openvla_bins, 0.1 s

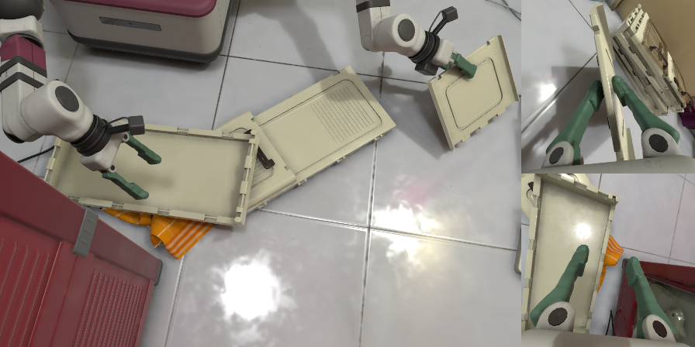R -216 3 837, 49 50 72, -20 86 -46, 60. L 456 -231 1002, 86 26 43, 38 22 -90, 14. Camera 1003, 0 -33 -94

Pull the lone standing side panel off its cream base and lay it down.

128 128 128 128 128 128 154 127 131 135 129 128 128 0
